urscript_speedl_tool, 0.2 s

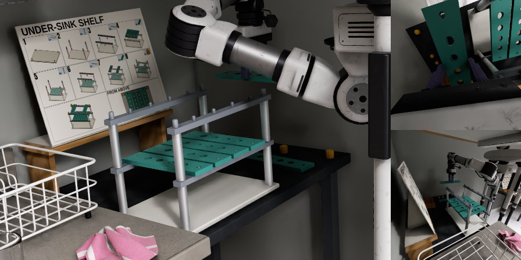R 127 276 1610, 0 100 1, -70 0 -71, 57. Base. Camera 1406, -2 25 97, 100 9 0

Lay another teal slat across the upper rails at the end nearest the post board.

speedl(in_tool([0.026, 0.224, -0.053, 0.02, -0.02, -0.07]), a=5)
rq_move(145)
set_base([0.000, 0.000, 0.00])
